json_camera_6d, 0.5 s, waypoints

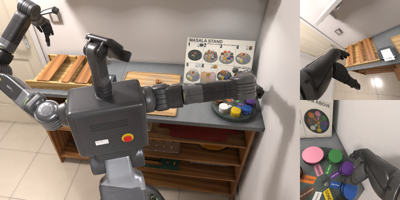R 575 -6 1447, -1 76 65, 90 -27 33, 62, tips 15 8 124, 24 84 126, 6 86 125, -10 41 60, -22 40 54. L -509 -313 1281, 5 75 66, 18 65 -74, 96, tips 15 12 123, 21 -106 124, 4 -106 125, -13 -107 122, -28 -104 102. Base. Camera 1053, -5 -75 -66
{"right": {"position": [0.575, -0.006, 1.447], "rotation": [-0.430, -0.588, 0.685, 0.903, -0.274, 0.332], "gripper": 0.062, "thumb": [0.015, 0.008, 0.124], "index": [0.024, 0.084, 0.126], "middle": [0.006, 0.086, 0.125], "ring": [-0.010, 0.041, 0.060], "little": [-0.022, 0.040, 0.054]}, "left": {"position": [-0.509, -0.313, 1.281], "rotation": [0.983, -0.152, 0.104, 0.178, 0.648, -0.741], "gripper": 0.096, "thumb": [0.015, 0.012, 0.123], "index": [0.021, -0.106, 0.124], "middle": [0.004, -0.106, 0.125], "ring": [-0.013, -0.107, 0.122], "little": [-0.028, -0.104, 0.102]}, "base": [0.000, 0.000, 0.000]}

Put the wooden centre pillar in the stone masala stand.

{"right": {"position": [0.462, -0.052, 1.444], "rotation": [-0.558, -0.536, 0.634, 0.830, -0.367, 0.421], "gripper": 0.059, "thumb": [0.015, 0.010, 0.124], "index": [0.024, 0.084, 0.126], "middle": [0.006, 0.083, 0.125], "ring": [-0.010, 0.041, 0.065], "little": [-0.021, 0.039, 0.059]}, "left": {"position": [-0.510, -0.313, 1.281], "rotation": [0.983, -0.152, 0.103, 0.178, 0.648, -0.741], "gripper": 0.096, "thumb": [0.015, 0.012, 0.123], "index": [0.021, -0.106, 0.124], "middle": [0.004, -0.106, 0.125], "ring": [-0.013, -0.107, 0.122], "little": [-0.028, -0.104, 0.102]}, "base": [0.000, 0.000, 0.000]}
